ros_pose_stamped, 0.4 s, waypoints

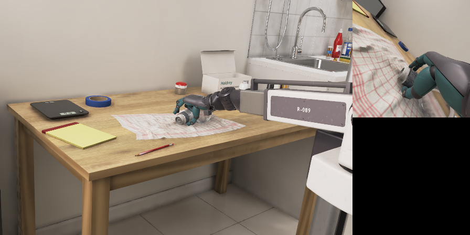R -3 -759 31, 2 -51 -86, 27 -83 49, 57, tips 15 13 122, 24 85 123, 6 85 123, -9 31 77, -18 32 69. Camera 960 325 465, -62 -73 -29, -77 63 9
pose: {position: {x: -0.0034, y: -0.7594, z: 0.0312}, orientation: {x: 0.955, y: 0.135, z: -0.028, w: 0.263}}
gripper: {position: 0.0566}
thumb: {thumb_x: 0.0146, thumb_y: 0.0134, thumb_z: 0.1216}
index: {index_x: 0.0236, index_y: 0.0849, index_z: 0.1228}
middle: {middle_x: 0.0064, middle_y: 0.0851, middle_z: 0.1226}
ring: {ring_x: -0.0088, ring_y: 0.0310, ring_z: 0.0774}
little: {little_x: -0.0181, little_y: 0.0321, little_z: 0.0689}

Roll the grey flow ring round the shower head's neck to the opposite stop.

pose: {position: {x: -0.0032, y: -0.7486, z: 0.0476}, orientation: {x: 0.954, y: 0.138, z: -0.042, w: 0.264}}
gripper: {position: 0.0694}
thumb: {thumb_x: 0.0152, thumb_y: 0.0024, thumb_z: 0.1217}
index: {index_x: 0.0236, index_y: 0.0879, index_z: 0.1230}
middle: {middle_x: 0.0064, middle_y: 0.0882, middle_z: 0.1227}
ring: {ring_x: -0.0090, ring_y: 0.0312, ring_z: 0.0775}
little: {little_x: -0.0179, little_y: 0.0326, little_z: 0.0706}
